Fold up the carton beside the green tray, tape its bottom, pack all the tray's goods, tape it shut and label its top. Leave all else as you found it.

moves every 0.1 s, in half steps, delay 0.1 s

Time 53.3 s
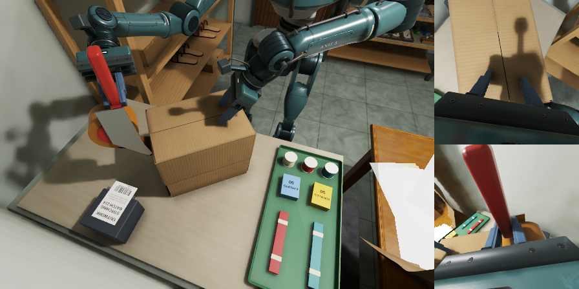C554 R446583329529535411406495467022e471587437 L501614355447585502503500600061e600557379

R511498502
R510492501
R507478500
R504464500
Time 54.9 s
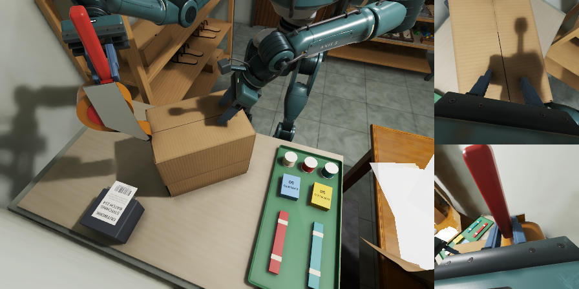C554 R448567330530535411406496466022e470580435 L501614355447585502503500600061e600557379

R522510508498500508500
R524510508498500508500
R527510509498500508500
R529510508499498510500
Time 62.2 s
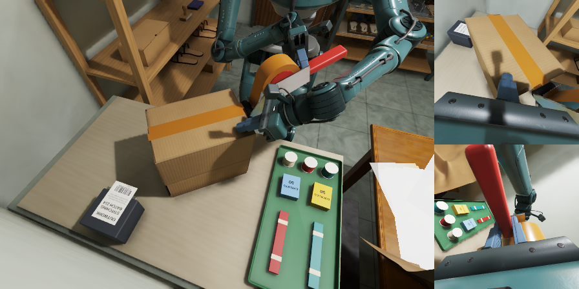C554 R558593370501512401467406488022e503628456 L512613340425562521528501596000e610574377

hold
hold
hold
R488506493
R488512493
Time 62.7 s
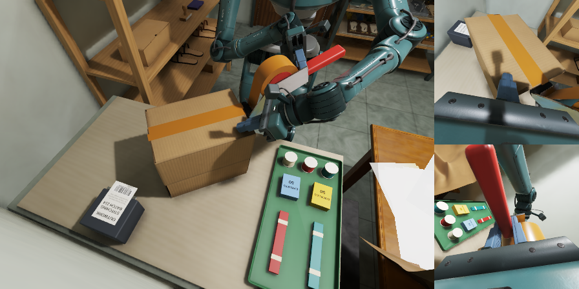C554 R558594369502512401466407488022e503628456 L512613340425562521528501596000e610574377

R490524495
R492532495
R491538494
R491536494
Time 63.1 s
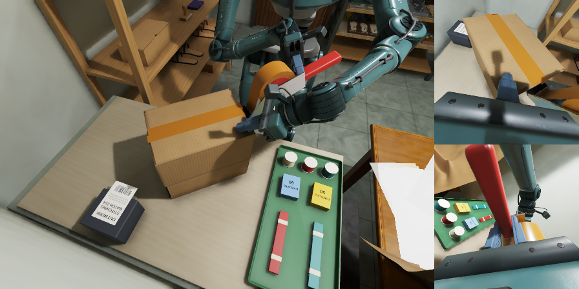C554 R557600369502512401466407488022e501629460 L512613340425562521528501596000e610574377

R490524495
hold
R491502494
hold
R492500495
R499496498
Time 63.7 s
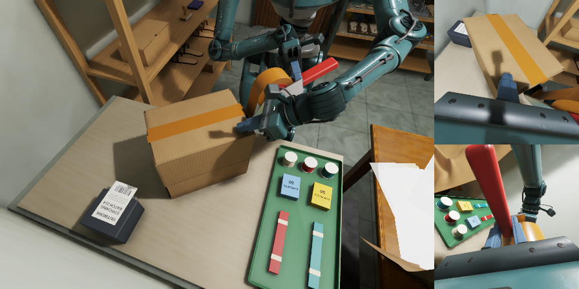C554 R557603369502513401466407488022e501630461 L512613340425562521528501596000e610574377

R507490500 L501520502
R514488503 L501480502
R520486506497500507500 L506438498506498494500
R534472516490496528500 L529434493526480495500e535462492
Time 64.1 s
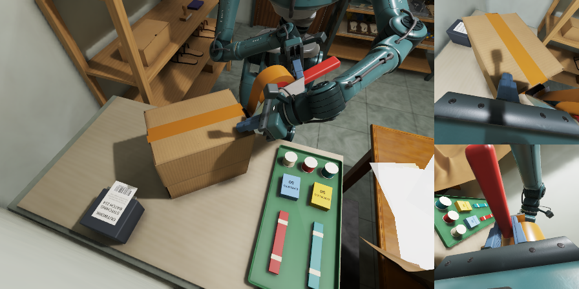C554 R559601370501512401468406488022e504630460 L512610340426564522528499596000e611570377

R533460526485496550500 L560470490548462493500
R480478525499498553500 L572498487561454491500
R413502516518502543500e424476497 L568500484566454491500
R369514504534506530500e407468500 L565500486566454491500
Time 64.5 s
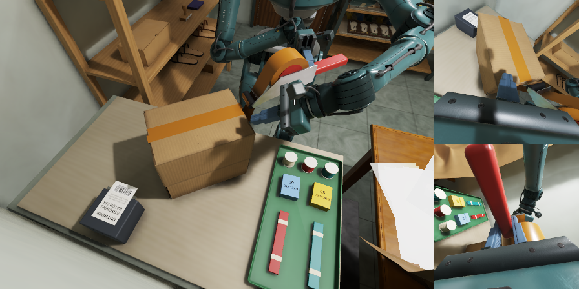C554 R559596374499510401498401490022e497627457 L524604338423560523501465594000e624569375

R361512492542506521500e414462496 L568500487566454491500
R367512486545506518500e424456492 L571500485566456491500
R368512488545508518500e428452492 L568500484564456489500
R366512489547508517500 L568502484564456489500
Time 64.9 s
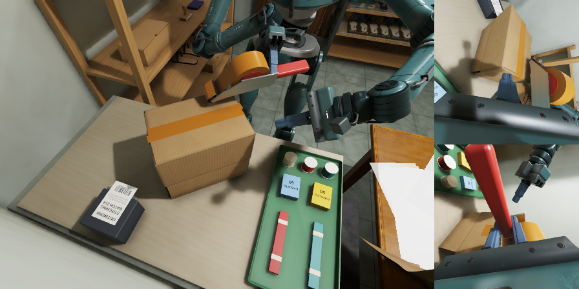C554 R531599373493540409512409459022e480618456 L539604334419554524471427562000e636569376

R364512493546508516500 L573504484566456488500e550514511
R367512500541506516500 L573512484567458490500e545526514
R368512509538504514500 L568518484567458490500e539524513
R367510519534502512500 L561530487566458488500e532528513
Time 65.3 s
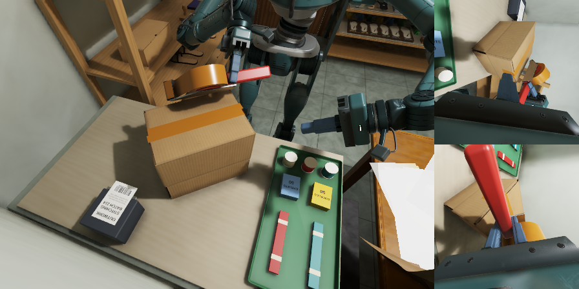C554 R502603372484566427518429432022e466607457 L553605331416549523452413509000e646573379

R369510525531502511500 L553540487566458488500
R368510528529502512500 L547550488567458490500e520532513
R368510528529502512500 L543552489567458490500e516532514
R369510530531502511500 L540558491567458490500e513534513
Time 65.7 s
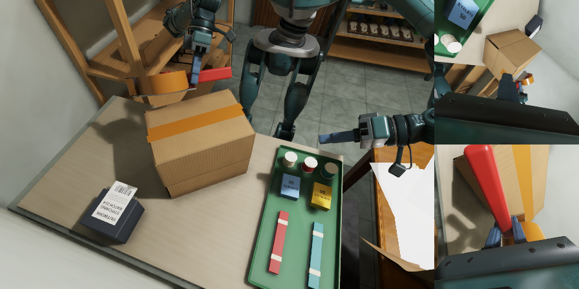C554 R474605377479581445522449417022e456599465 L564614328413546520450427453000e651579382

R370512532530502509500 L538560492567458490500e510532512
R374526529528502510500 L537562491567460490500e504534514
R380544525528502510500 L536558489567460490500e499534513
R400572519525502510500 L537562491567460490500e497536514
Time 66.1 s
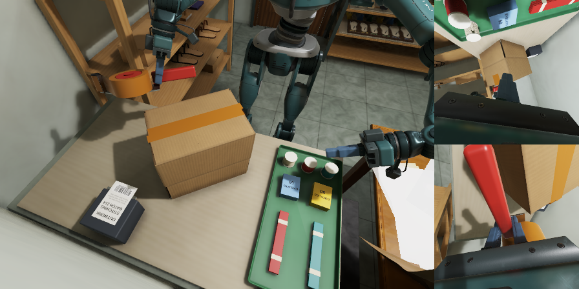C554 R447611383474590465523471407022e451592470 L573626326412544516467465413000e652587384

R418594513521502510500 L537560491561462491500e498528511
R430610510520502509500 L524540494539474494500e500512504
R434614509519504507500
R438616507517504508500
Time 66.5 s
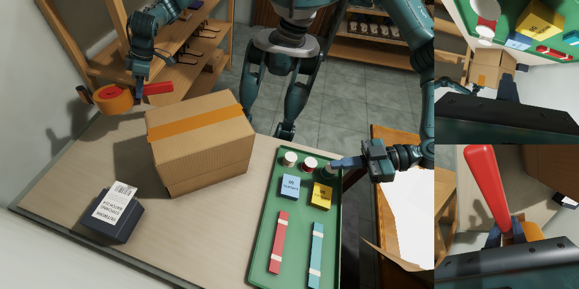C554 R430631386470594481523488403022e452595469 L578636324411544512487500401000e652590386

R442616506517502508500
R460620504512500507500
R478620502506500506500
R493596500
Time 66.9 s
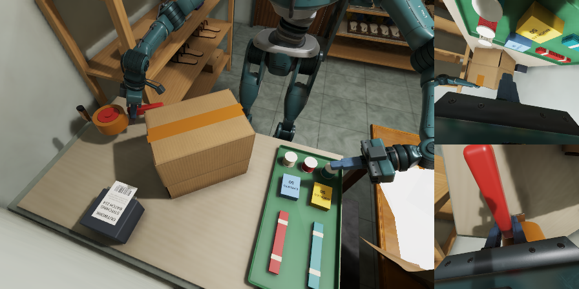C554 R419656387467594492522499402022e457600463 L578636324411544512487500401000e652590386

R501564497501500502533
R504528495
hold
hold
